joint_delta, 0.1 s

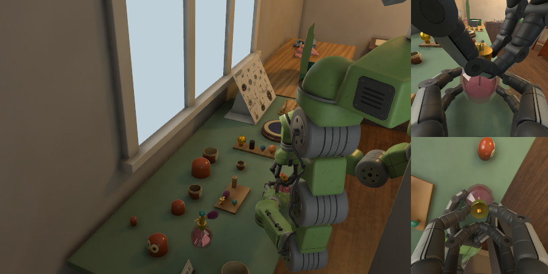R joints -14 -24 56 74 127 138 -93, 415 -117 916, -3 -2 -100, -58 -81 3, 24, tips 19 -19 145, 18 21 146, -18 4 145, -18 -5 145. L joints -27 -13 6 79 97 -36 1, 428 -124 856, 48 -83 -29, -86 -50 -1, 59, tips 19 38 146, 18 -38 146, -18 -38 146, -18 39 146. Torso joints 809. Base. Camera -319 790 1766, 70 -50 -51, -57 -82 2

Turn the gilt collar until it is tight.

R502545444526488532773485t500526487i500463480m500466475r500534476 L500502496496508500491485t499473492i506541485m506542487r506458487 B500500500
